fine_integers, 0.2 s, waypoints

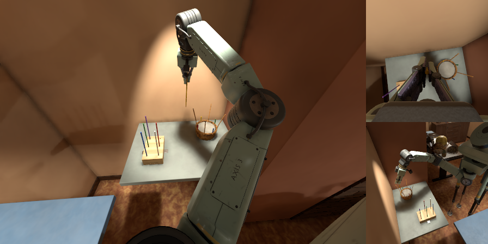R 803 -314 362, 41 -19 -89, -48 -88 -3, 3. Base. Head -24 38. Camera 235 -35 577, 72 -32 -62, -41 -91 0
80313,-31358,36224,28778,-7417,6926,348,0,0,0,-4218,6676

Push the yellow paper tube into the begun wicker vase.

80173,-36555,37324,28150,-8551,6903,21,-24,-7,-2,-4213,6675
